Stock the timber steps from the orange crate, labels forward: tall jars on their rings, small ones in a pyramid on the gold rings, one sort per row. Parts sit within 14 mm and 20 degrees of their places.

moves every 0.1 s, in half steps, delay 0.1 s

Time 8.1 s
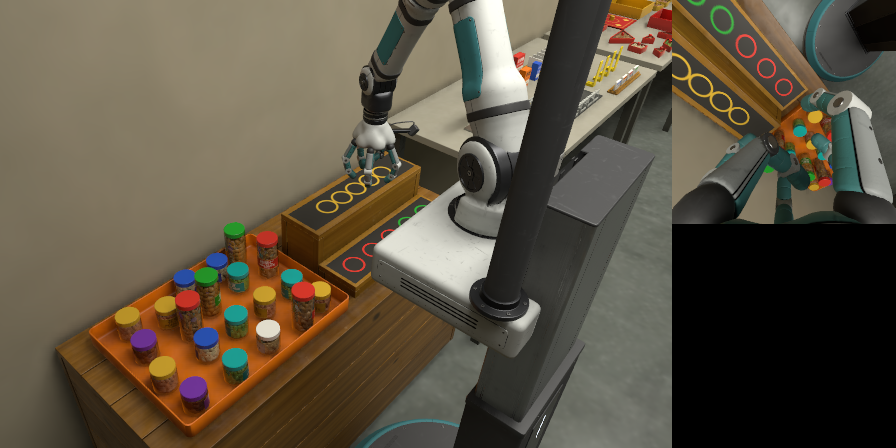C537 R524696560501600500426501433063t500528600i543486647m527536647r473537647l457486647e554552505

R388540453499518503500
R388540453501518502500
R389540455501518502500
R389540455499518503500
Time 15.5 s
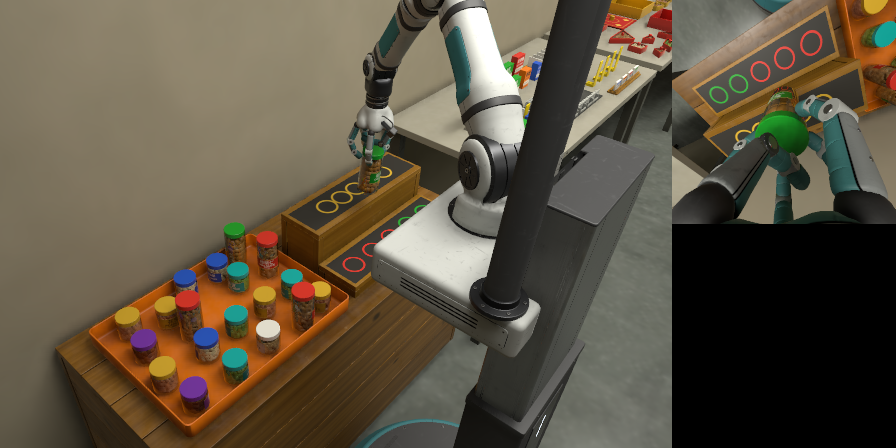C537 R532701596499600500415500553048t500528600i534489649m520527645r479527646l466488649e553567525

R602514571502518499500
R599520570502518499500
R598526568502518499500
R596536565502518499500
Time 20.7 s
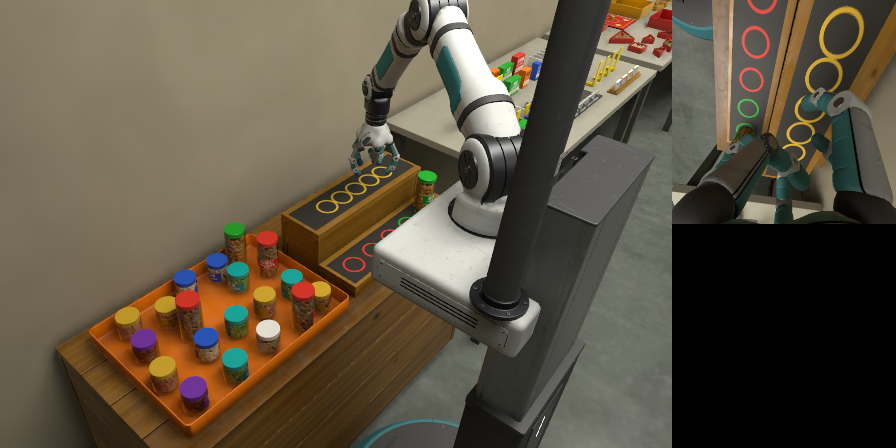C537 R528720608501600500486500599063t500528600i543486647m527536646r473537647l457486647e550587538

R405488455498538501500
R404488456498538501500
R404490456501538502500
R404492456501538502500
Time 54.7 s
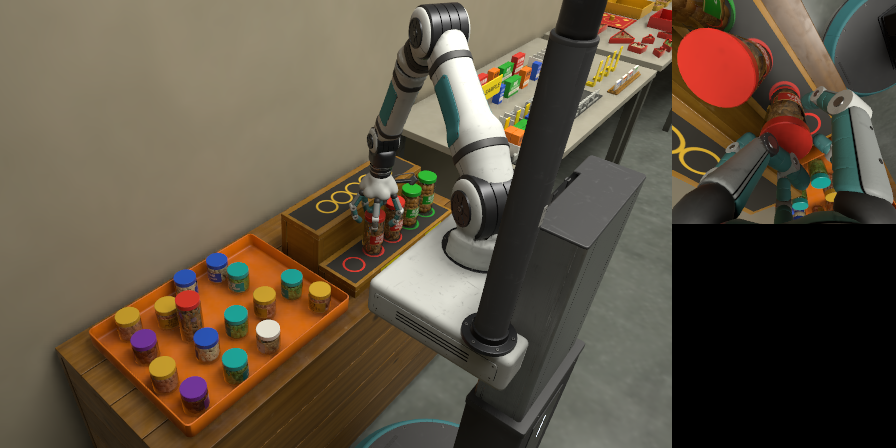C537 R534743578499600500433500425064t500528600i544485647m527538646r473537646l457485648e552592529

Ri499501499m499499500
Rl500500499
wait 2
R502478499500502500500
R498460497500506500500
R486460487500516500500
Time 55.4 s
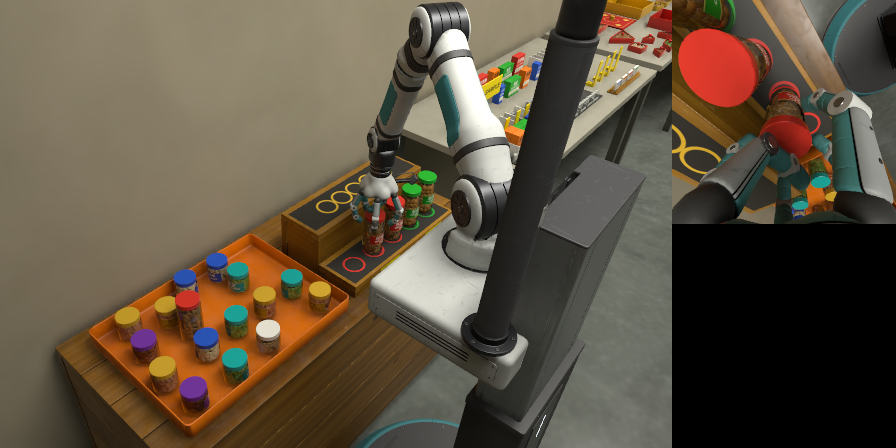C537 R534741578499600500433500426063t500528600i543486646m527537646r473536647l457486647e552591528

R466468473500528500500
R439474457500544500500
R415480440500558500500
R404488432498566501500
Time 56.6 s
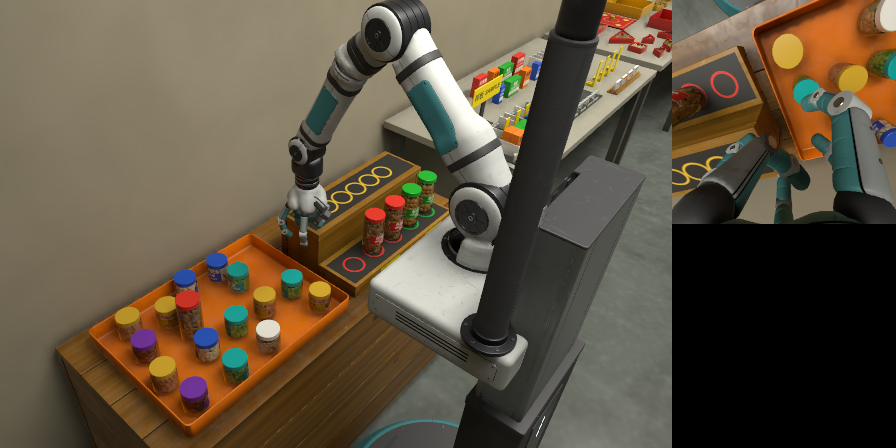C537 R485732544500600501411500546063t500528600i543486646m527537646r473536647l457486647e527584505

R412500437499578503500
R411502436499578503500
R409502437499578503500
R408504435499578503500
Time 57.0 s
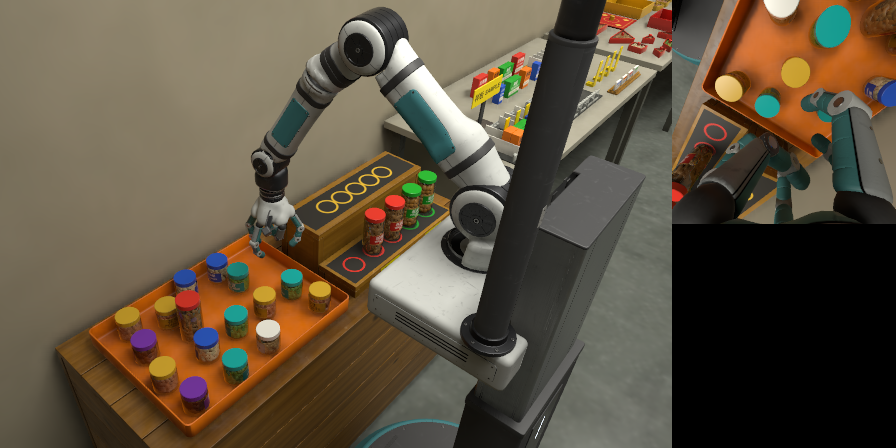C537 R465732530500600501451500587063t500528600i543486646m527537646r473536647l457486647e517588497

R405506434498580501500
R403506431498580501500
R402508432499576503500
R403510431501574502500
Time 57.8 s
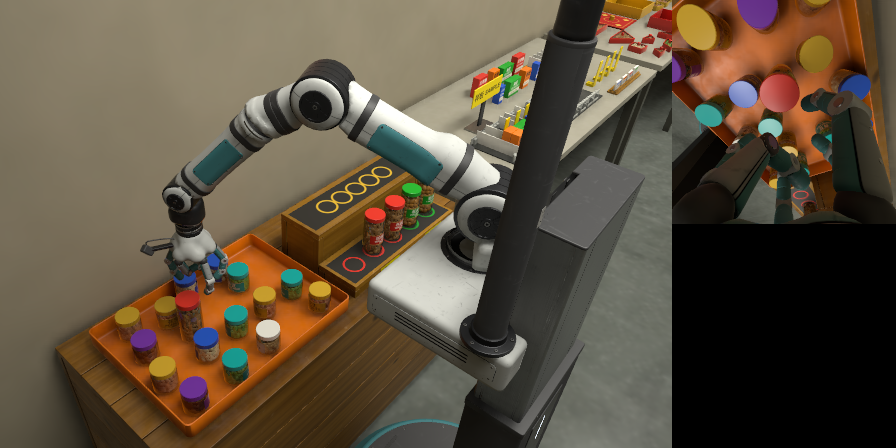C537 R422737500501600501557499582063t500528600i543486646m527537646r473536647l457486647e497607482

R486510487499512503500
R496502498
R503498501500502500500
hold
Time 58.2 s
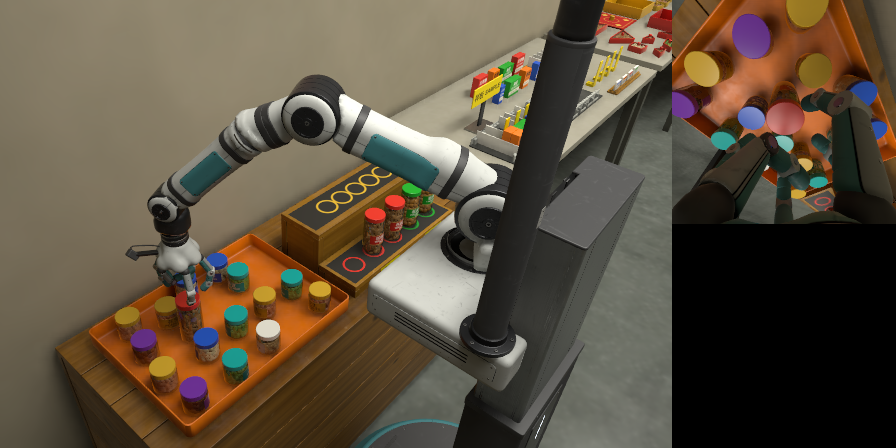C537 R417740497500600500566500575063t500528600i543486646m527537646r473536647l457486647e495612480

hold
hold
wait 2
R504496502
hold
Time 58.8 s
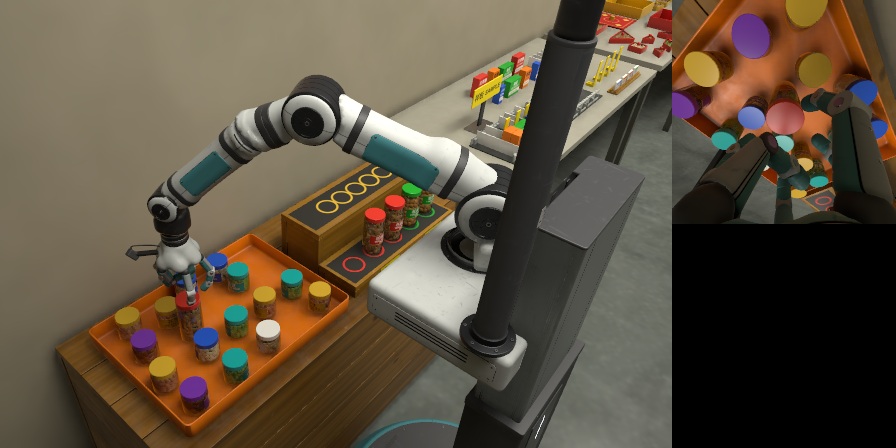C537 R417740497500600500567500574063t500528600i543486646m527537646r473536647l457486647e495612480

hold
hold
R506526503
R509552504
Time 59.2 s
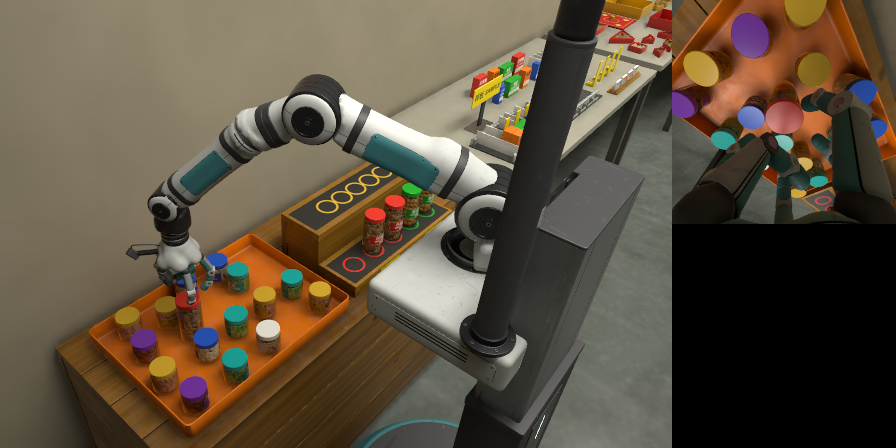C537 R417740497500600501567500574063t500528600i543486646m527537646r473536647l457486647e495612480

R508554502
R505540502
R505526502498500501500
R503514501
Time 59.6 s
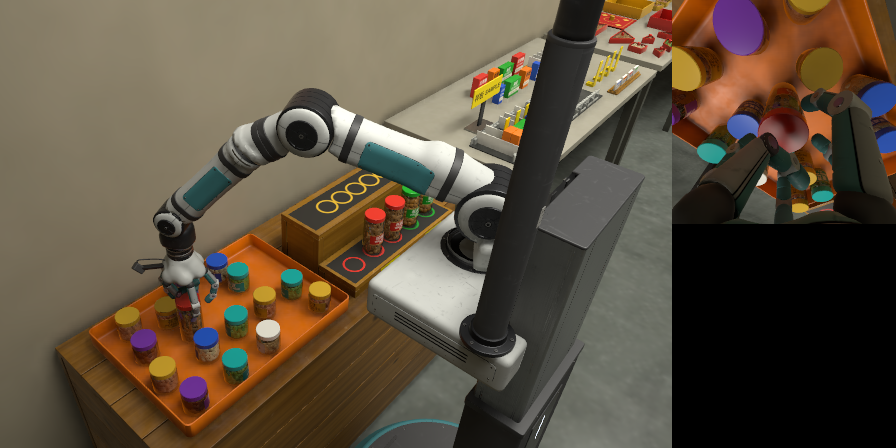C537 R418751498500600500567500574063t500528600i543486646m527537646r473536647l457486647e492619481

hold
hold
hold
hold
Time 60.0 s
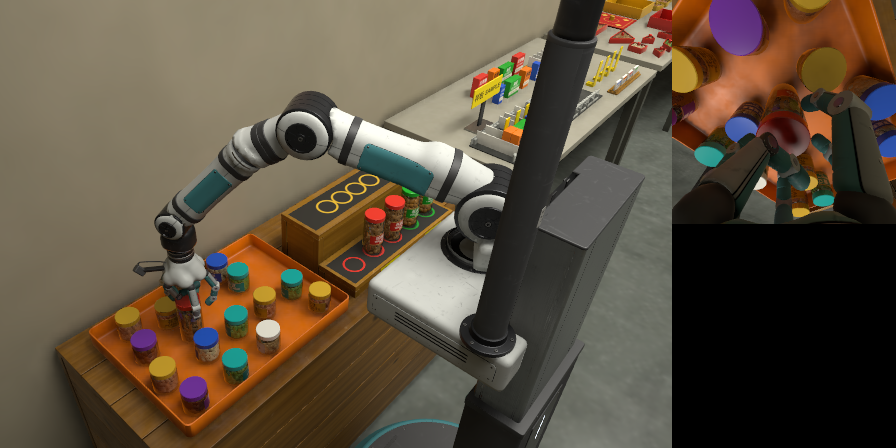C537 R418753498500600500567500574063t500528600i543486646m527537646r473536647l457486647e492620481

Ri489503500m494491500r506492500l510503500
Ri490503500
Ri490503500l511504500
Ri491503500l508503500
Ri490504500l511504499
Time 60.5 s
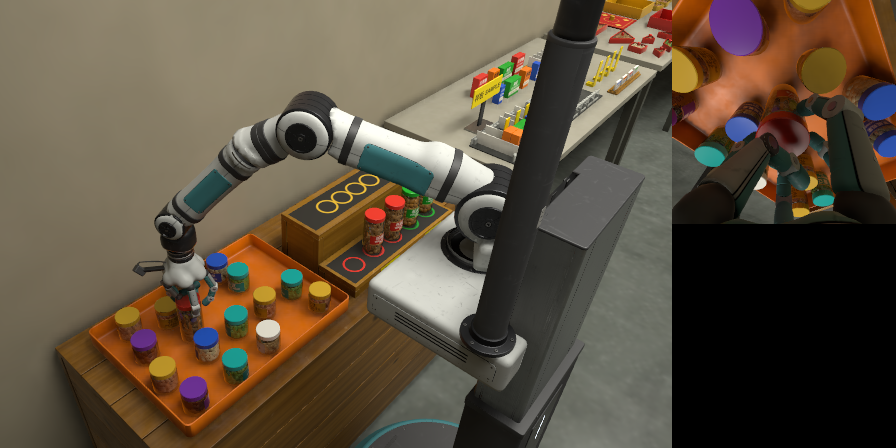C537 R418753498500600500567500574051t500528600i535488647m522529647r478529647l465488647e492620481

Ri489504499m499499500l512504498
Ri487504498m498498500r501499500l514504497
Ri483503495m497497500r502497500l517503495
Ri482502493m497495499r503496499l519502493
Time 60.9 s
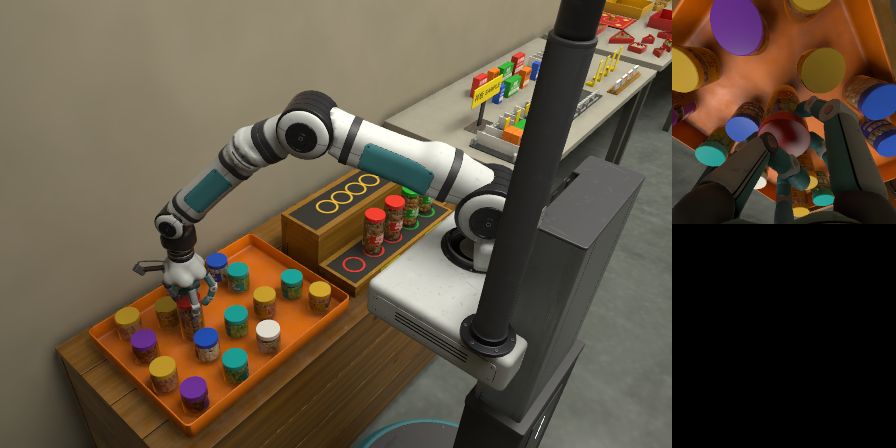C537 R418752498500600500567500574051t500528600i534490649m521530647r479530647l466491649e492620481

Ri481501493m497494498r504494498l519501493
hold
hold
R502476499500494500500
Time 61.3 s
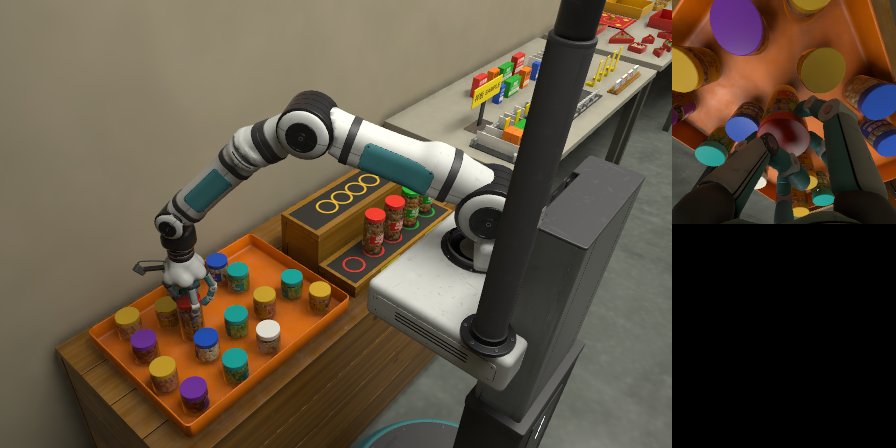C537 R418752498500600500567500574049t500528600i534489649m521528647r479528647l466489649e492620481

R504448500500488500500
R508418502501474502500
R517400509500458500500
R538398522500446500500
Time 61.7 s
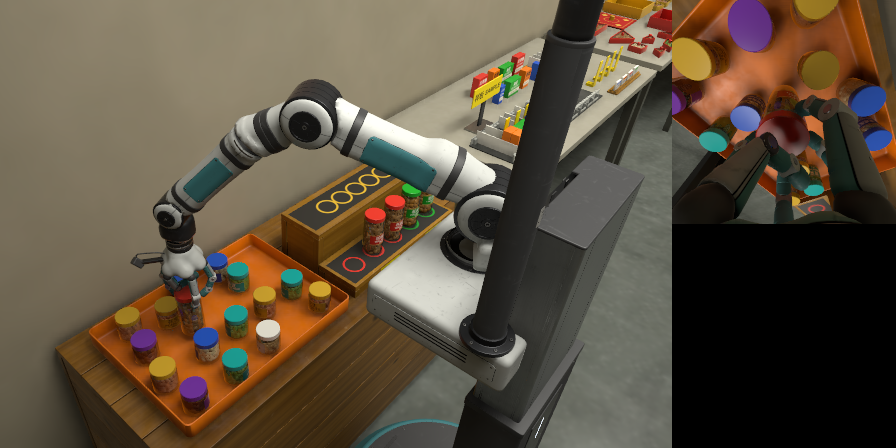C537 R419743498500600500558500581048t500528600i534488649m521528647r479528647l466489649e495612481

R561408539500440500500
R581420551499436498500
R591434555499432498500
R595446559502430499500
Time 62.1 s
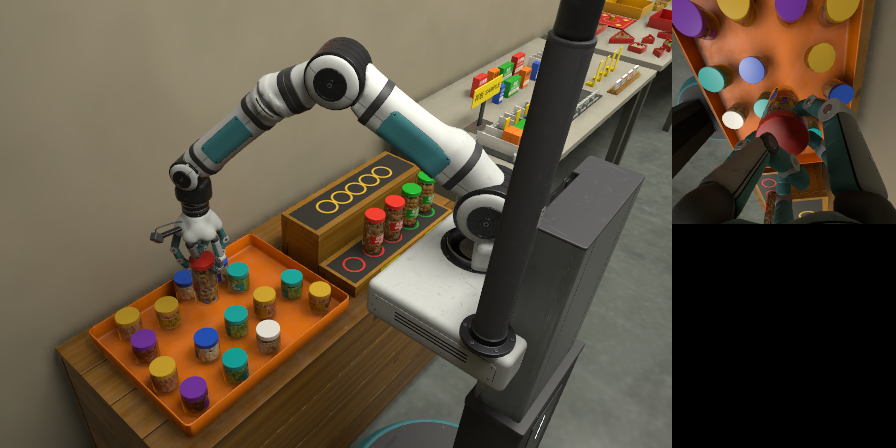C537 R431722505500600500517501599048t500528600i534488649m521527647r480527647l466489649e506594483

R599454561502428499500
R602460562499426498500
R602466562499424498500
R604472563502422499500
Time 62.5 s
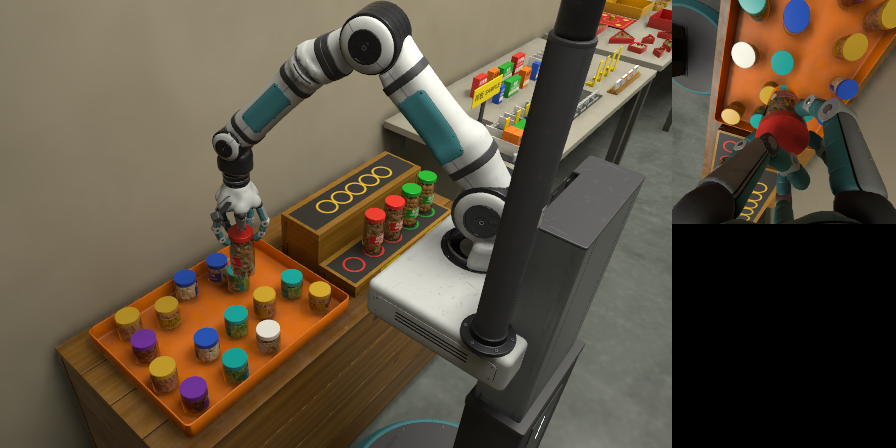C537 R452712519500600499463500593048t500528600i534488649m521527647r480527647l466489649e521580487

R604478563502422499500
R603482564502424499500
R602486562501426497500
R602492562501428497500
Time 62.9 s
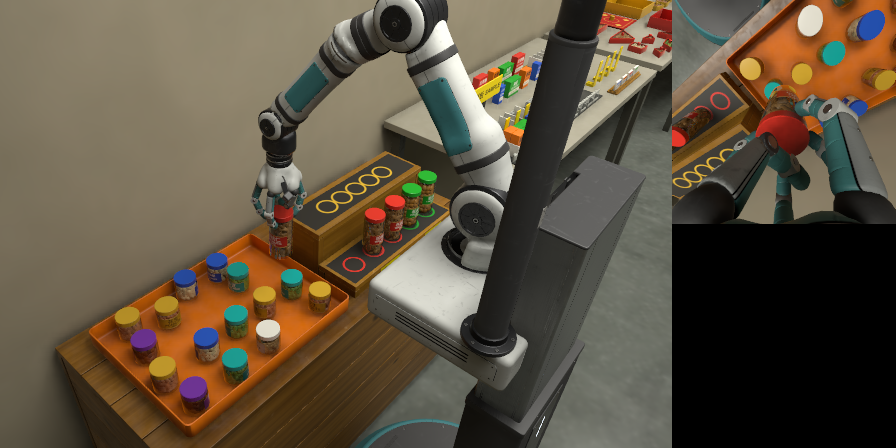C537 R475708533499600500417499556048t500528600i534488649m521527647r480527647l466489649e534573491

R602498562500428500500
R602504562500426500500
R603512564502426499500
R602526562502430499500
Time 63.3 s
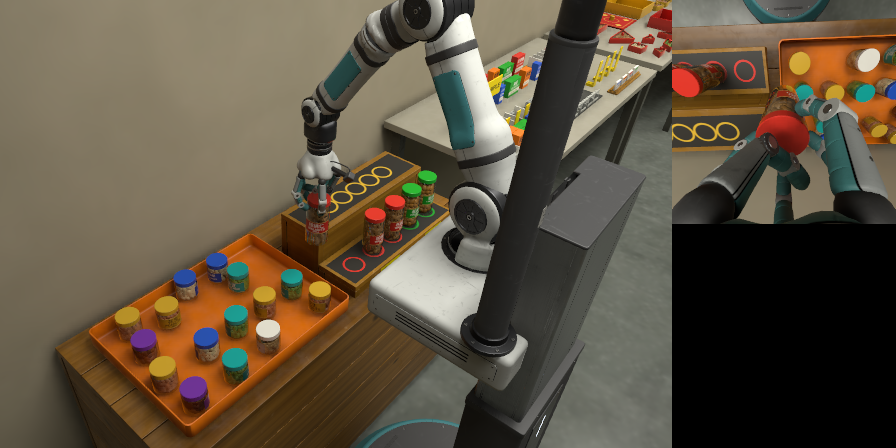C537 R497708546499600499400499504048t500528600i534488649m521527647r480527647l466489649e544570496

R597540558501432497500
R573556544501438497500
R546570529502448499500
R524582514502454499500
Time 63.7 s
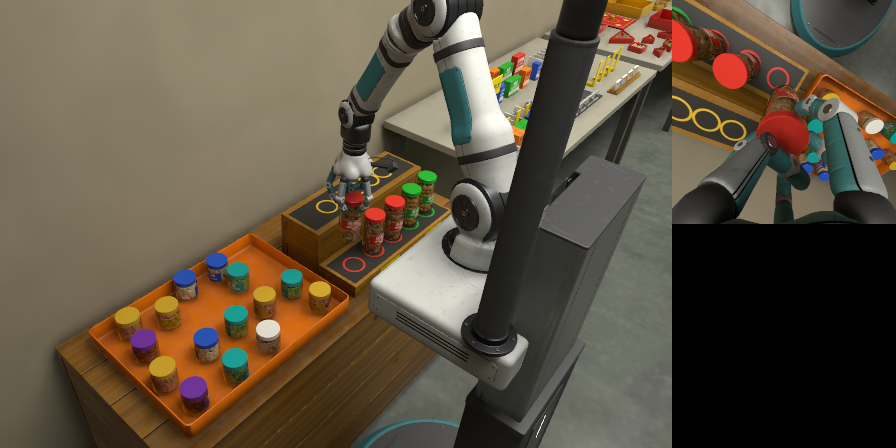C537 R517716558500600499411500454048t500528600i534488649m521527647r480527647l466489649e549573505

R509588504502456499500
R502572499502464499500
R499548498501476502500
R501522497501488502500
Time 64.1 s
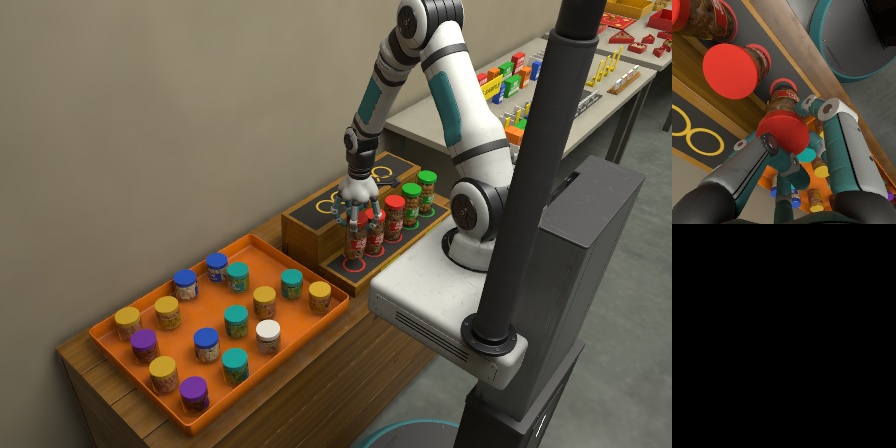C537 R520735561501600499430500428048t500528600i534488649m521527647r480527647l466489649e544583517

hold
hold
hold
hold
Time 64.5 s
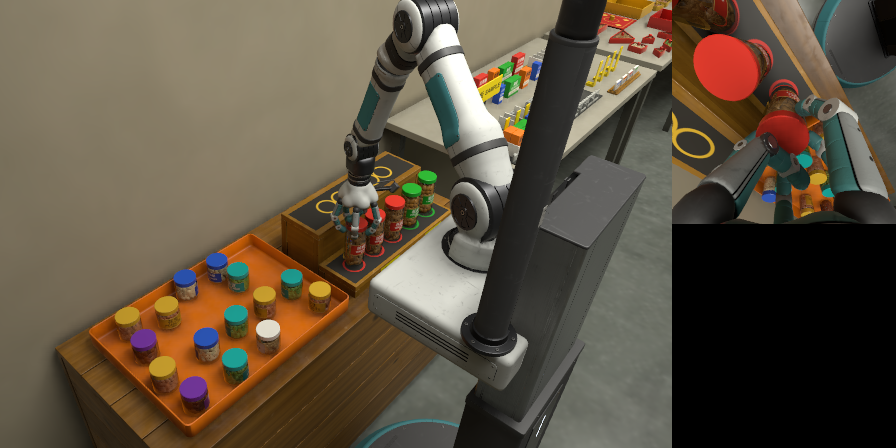C537 R520738560500600500434500425048t500528600i534488649m521527647r480527647l466489649e543585519

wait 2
R499498498
hold
R502498499
hold
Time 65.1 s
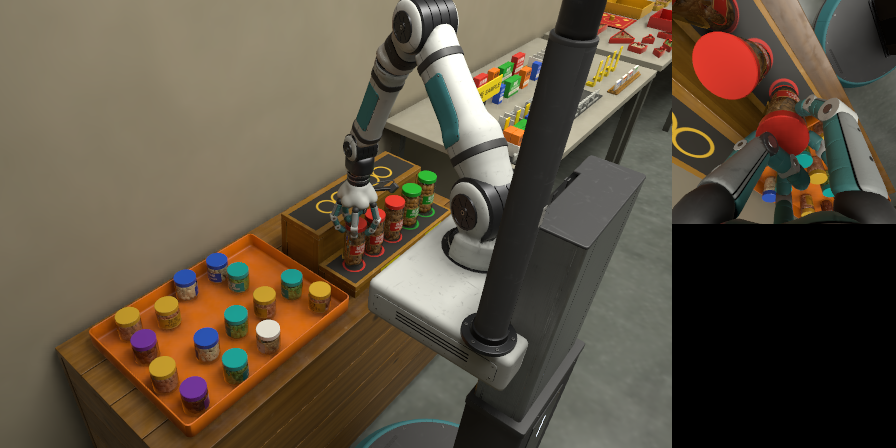C537 R519738560500600500434500425048t500528600i534488649m521527647r480527647l466489649e543585519

hold
R501510497500496500500
R501522497500492500500
R501520497
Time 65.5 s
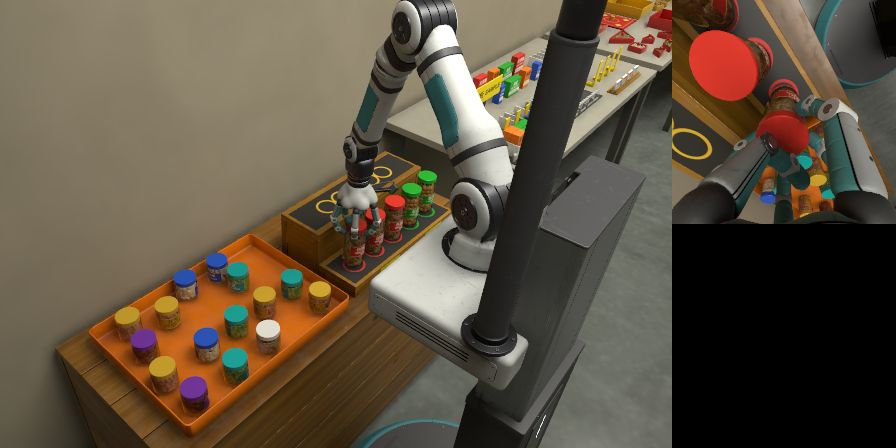C537 R519740560500600500436500423048t500528600i534488649m521527647r480527647l466489649e543586519

R502510499
R502504499
hold
hold
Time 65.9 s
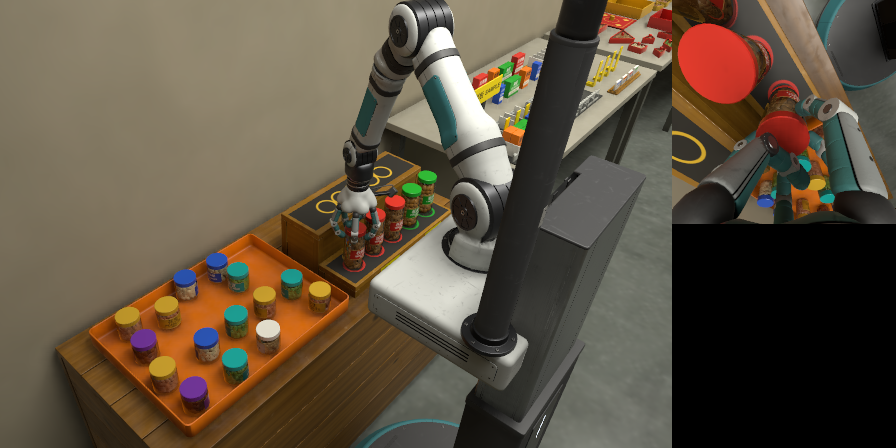C537 R519742560500600500437500422048t500528600i534488649m521527647r480527647l466489649e542588521

Ri507498500m507510500r493510500l490497500
Ri512496500m506509499r494509499l489496500
Rm506508499r494508499
Ri510497500m504506500r495506500l491497500
Ri501500499m501502501r498502501l498500499
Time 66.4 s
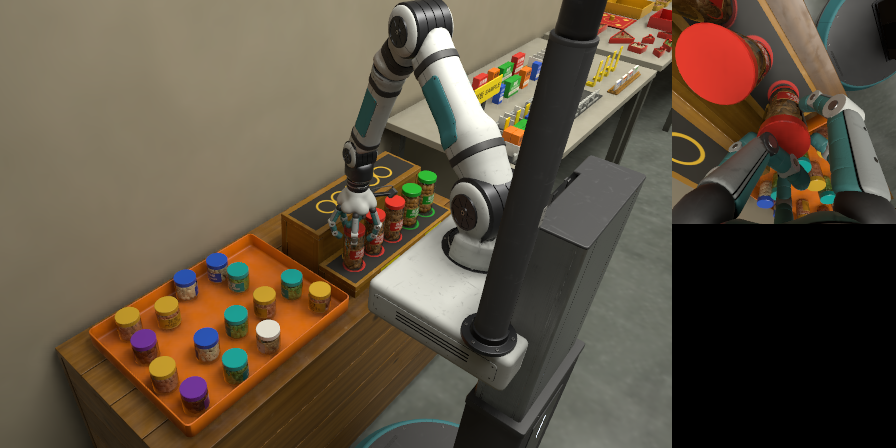C537 R519743560500600500437500422060t500528600i542486649m526535646r474535646l458486649e541589521

R502498499i498501498r500501500l501501498
Rm499499500r501499500
hold
hold
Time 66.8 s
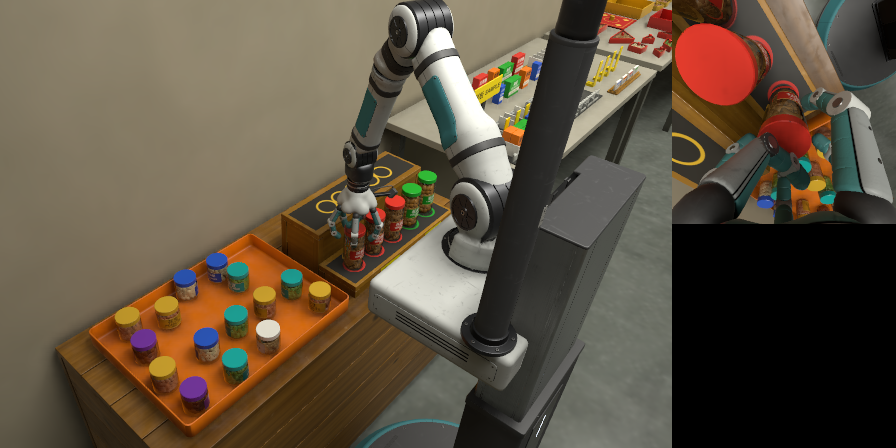C537 R519743560500600500437500423064t500528600i543486647m527537647r473537646l457486647e542589521

hold
hold
hold
R502474499500504500500
R502444499500512500500
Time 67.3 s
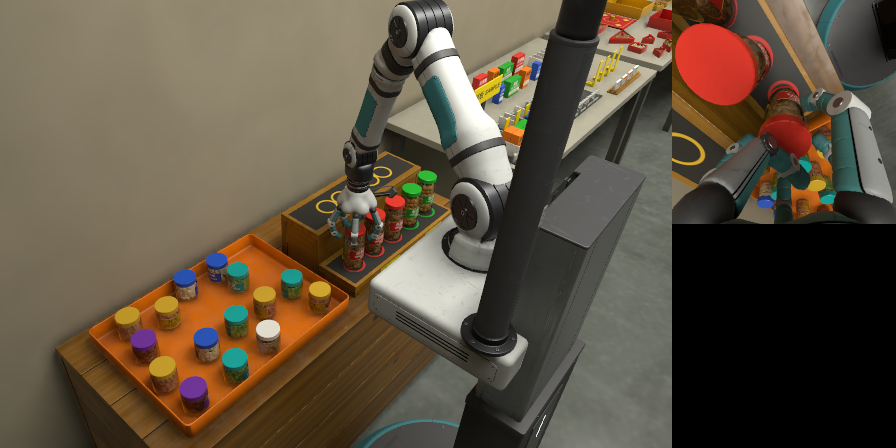C537 R519743560500600500437500423063t500528600i543486647m527536647r473536646l457486647e542589521

R503416498500528500500
R502400496500544500500
R501406497500546500500
R497426495500542500500
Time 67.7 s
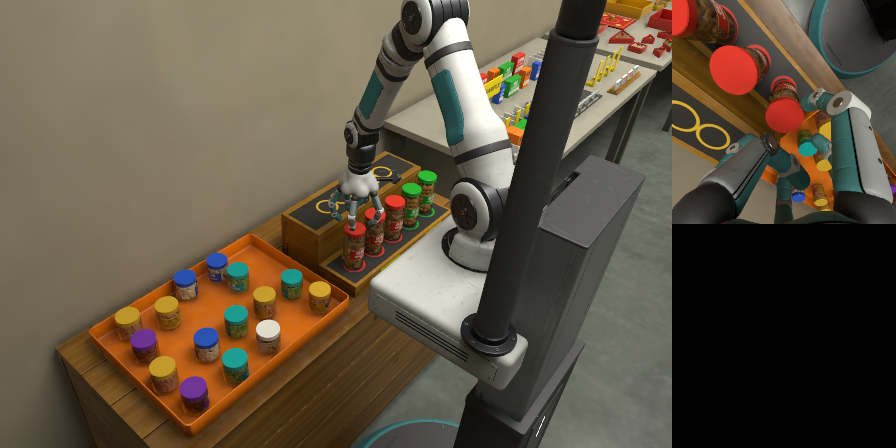C537 R519726560500600500422500437063t500528600i543486647m527536647r473536646l457486647e547578511

R486454480500538500500
R474482457500538500500
R460514433500552500500
R448538417498566501500
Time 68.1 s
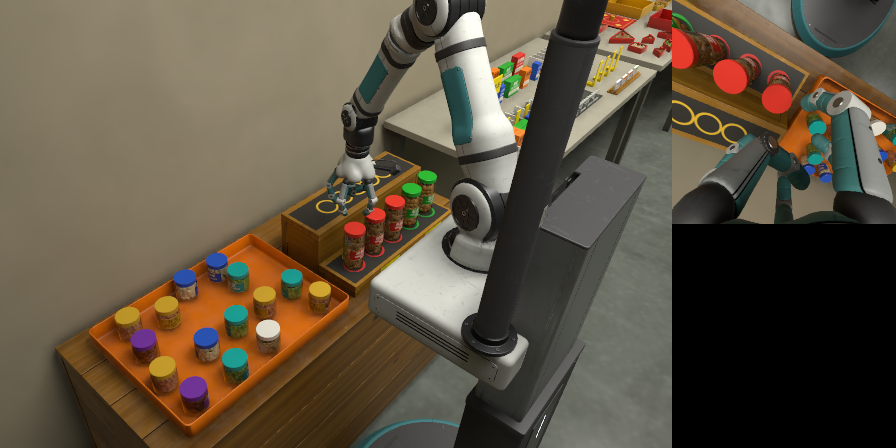C537 R516715555500600501407500464063t500528600i543486647m527536646r473536646l457486647e549572502

R446560413498572501500
R449574418500576500500
R455586429501574502500
R464596440499570503500
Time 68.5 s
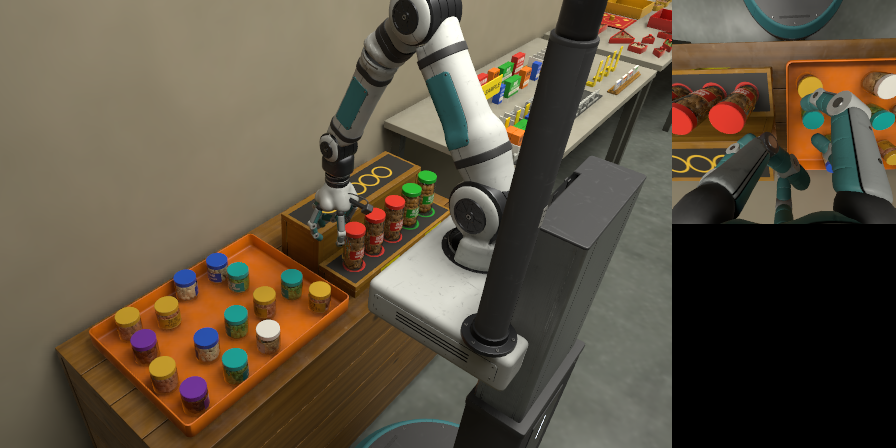C537 R504728537501600501402501517063t500528600i543486647m527536646r473536646l457486647e538576501

R475598456499562503500
R486590471499552503500
R494568485498536501500
R499544494500522500500
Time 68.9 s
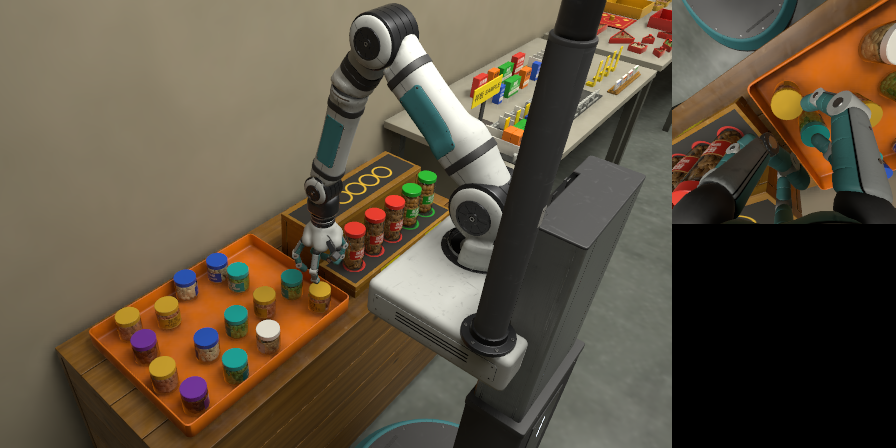C537 R498749527501600500420500560063t500528600i543486647m527536646r473536646l457486647e522589506

R502520499501510502500
hold
hold
hold
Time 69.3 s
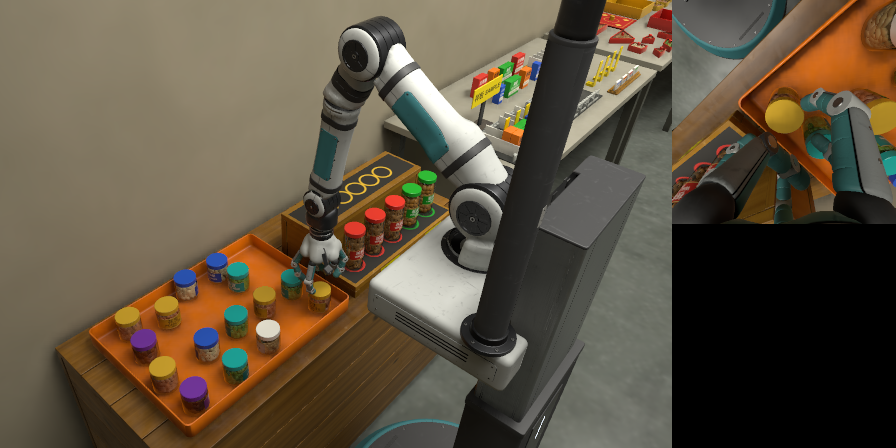C537 R497755526501600500427500568063t500528600i543486647m527536646r473536646l457486647e519594508

R501524502
R501550502
R500552500
R500538500
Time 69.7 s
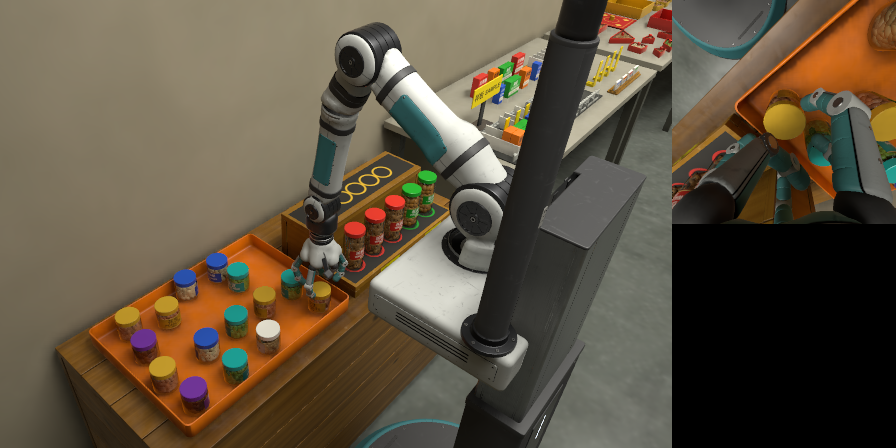C537 R497761526501600500427500568063t500528600i543486647m527536646r473536646l457486647e517599510

R503524501
R503512501
hold
hold
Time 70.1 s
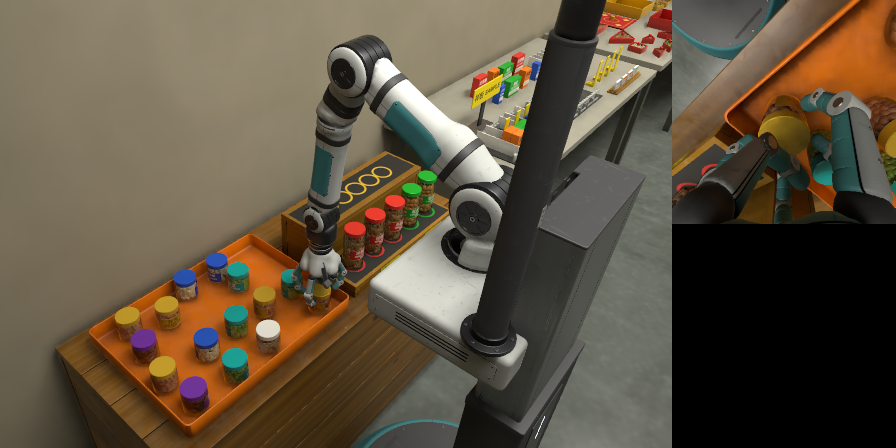C537 R497767526500600500427500568063t500528600i543486647m527536646r473536646l457486647e514605512

hold
Ri489504500m494492500r506492500l510503500
hold
Ri489504500l511503500
Ri493502499l508503500
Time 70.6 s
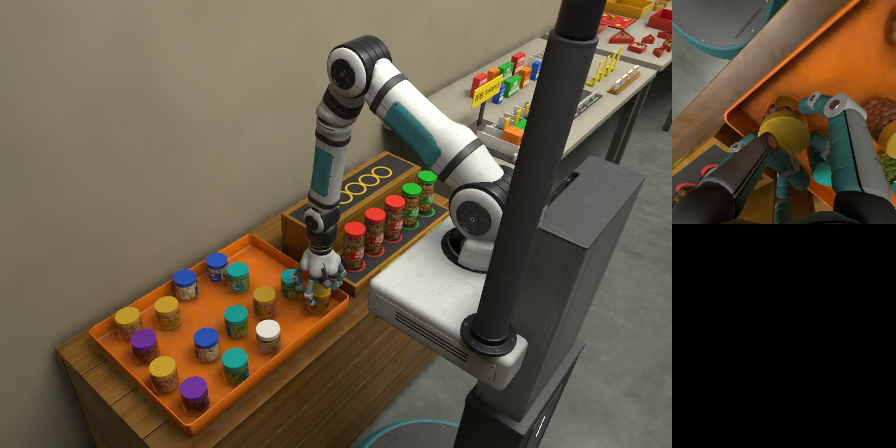C537 R497767526500600500427500568055t500528600i536488647m523532647r477532646l463488647e514605512

Ri489504498m498498500r502497500l509503499
Ri487504497m497496500r504496500l512504499
Ri486505497m496495499r505494500l513504498
Ri485505495m495493498r506492499l514505496
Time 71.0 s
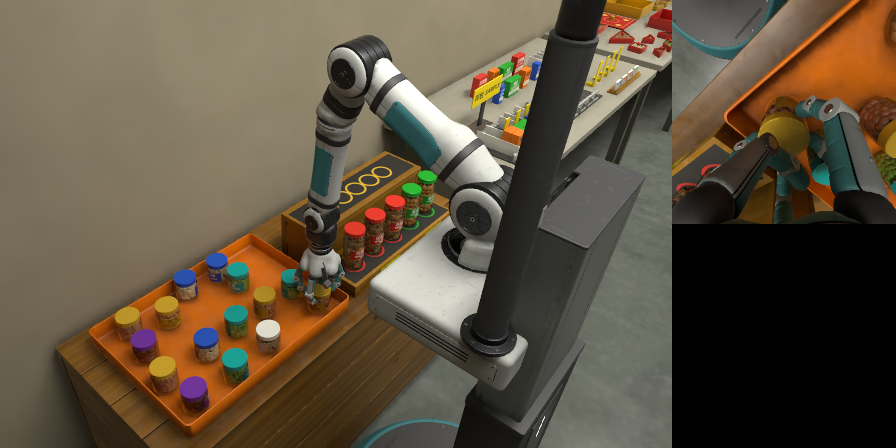C537 R497767526500600500427500568051t500528600i533489648m521530647r479530647l466489649e514605512

Ri483505493m494492497r507491497l518505493
R502502499m493491496r507490496
hold
hold
R502474499498498501500
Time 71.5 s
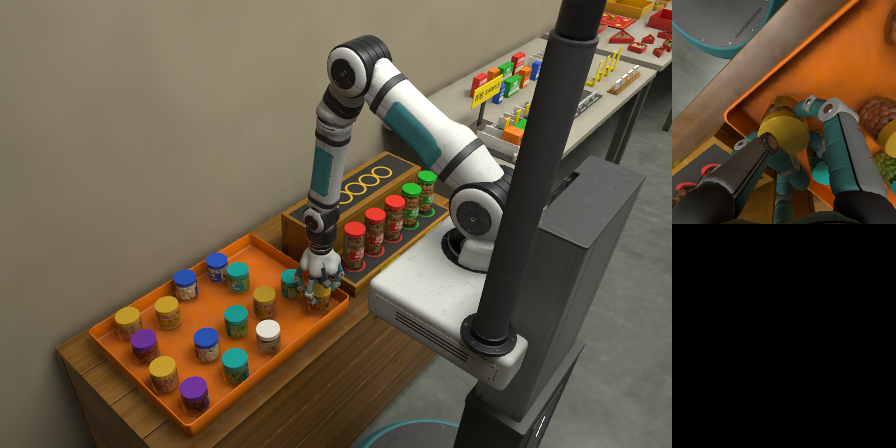C537 R497767526500600500427500568049t500528600i533488648m521528647r479528648l467488649e514605512

R503444501498494501500
R504414502500488500500
R505396504500480500500
R507390512500476500500
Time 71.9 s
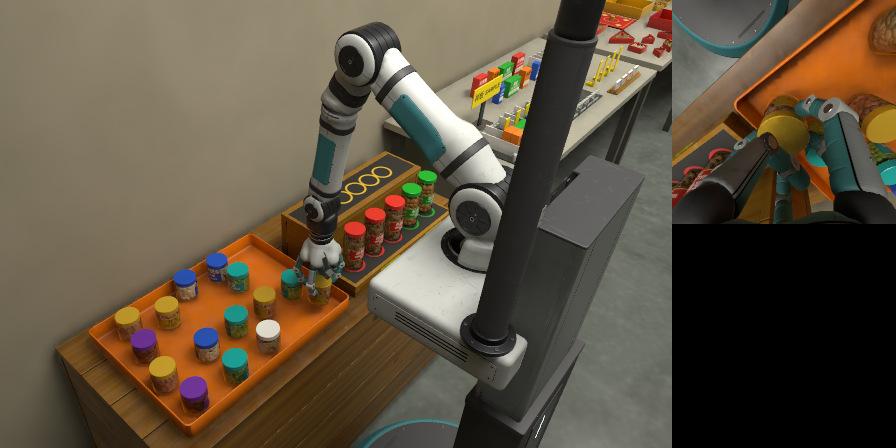C537 R497756526500600500423500564049t500528600i533488648m521528647r479528647l467488649e519595509

R511392524500474500500
R517396539500472500500
R522404552500472500500
R526414563499472498500
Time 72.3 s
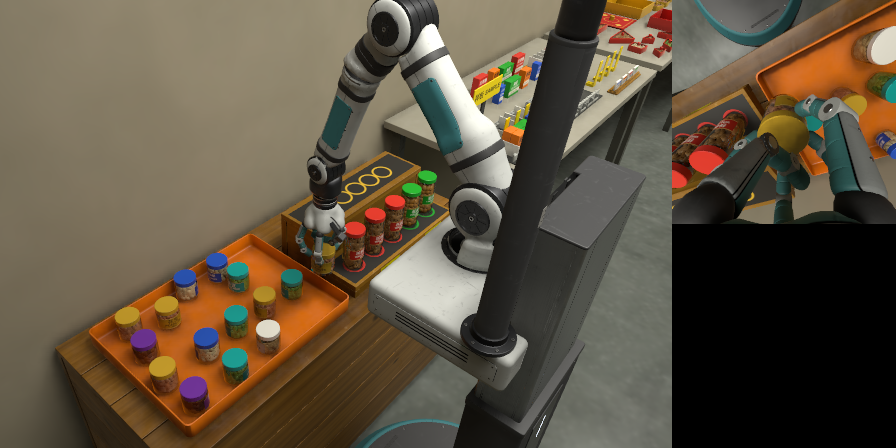C537 R499732532500600500412499547049t500528600i533488648m521528647r479528647l467488649e533578501

R529424576499470498500
R532436585500470500500
R537448589500470500500
R540458595500468500500
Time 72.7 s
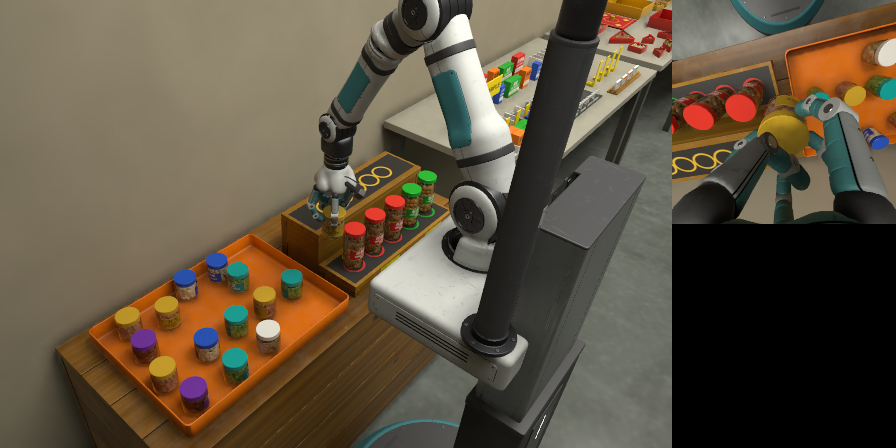C537 R505715548500600500404500526049t500528600i533488648m521528647r479528647l467488649e545572500

R539466597502468499500
R540476599502468499500
R541482601502468499500
R541486601500468500500
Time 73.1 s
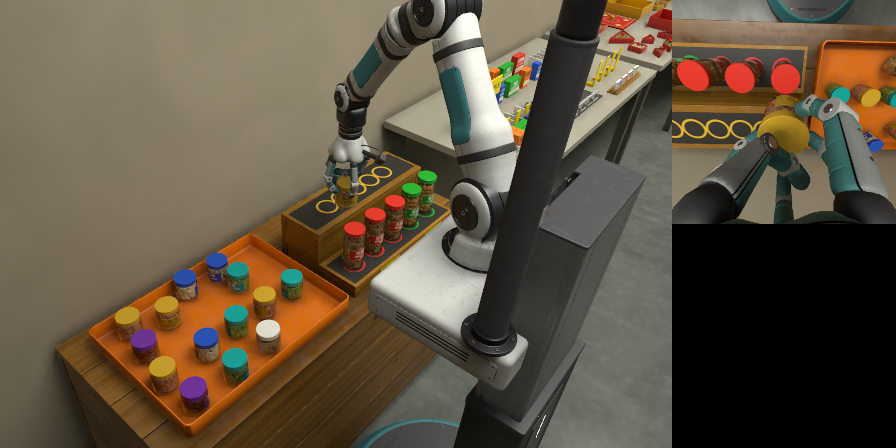C537 R513708570500600500400500502049t500528600i533488648m521528647r479528647l467488649e550574507

R541490601500468500500
R542498603502468499500
R541502601502468499500
R541506601502470499500
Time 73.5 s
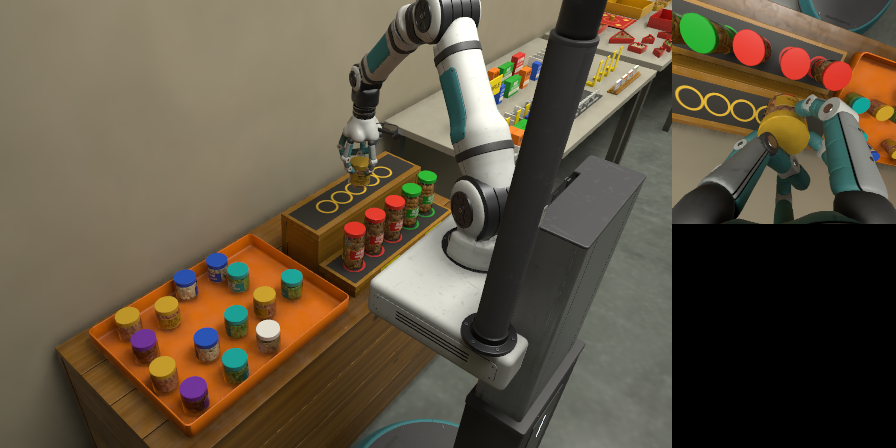C537 R522706593500600499403500477049t500528600i533488648m521528647r479528647l467488649e552581518

R541508601502470499500
R540512599502470499500
R537516598503472501500
R537520598503472501500
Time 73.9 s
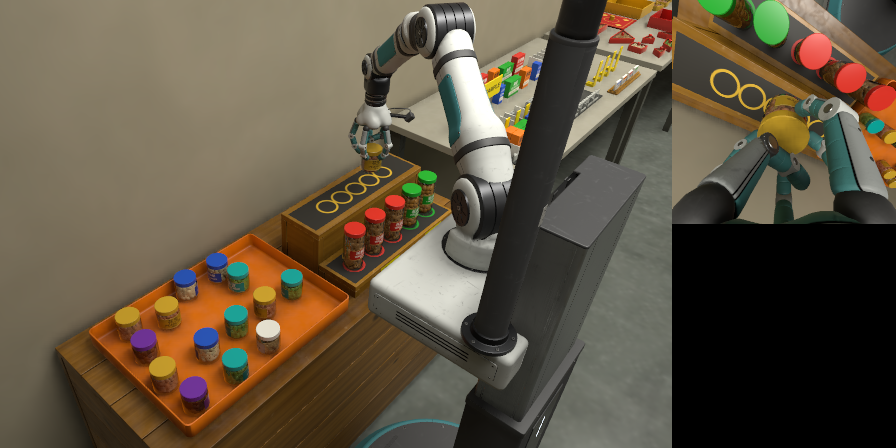C537 R531709616501600499411500455049t500528600i533488648m521528647r479528647l467488649e555594531

R538524596502472499500
R534526584502476499500
R530526573503482501500
R520528551503486501500
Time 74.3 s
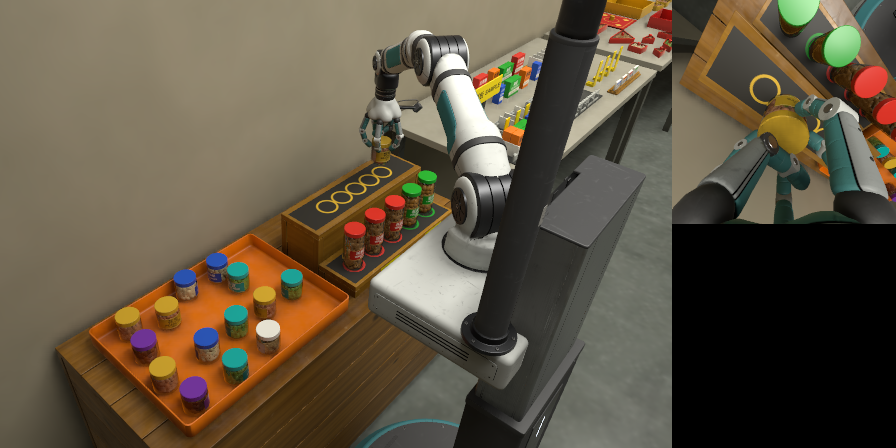C537 R539715637501600499422500438049t500528600i533488648m521528647r479528647l467488649e558615544

R511534528502488499500
R504536511502490499500
R501538502501492502500
R499526498501494502500
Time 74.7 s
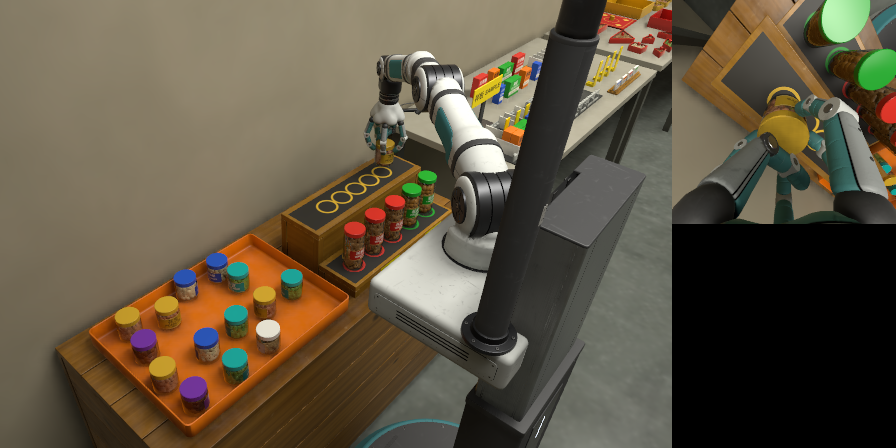C537 R543723645501600499428500430049t500528600i533488648m521528647r479528647l467488649e559631549

hold
hold
R500496496502500499500
hold
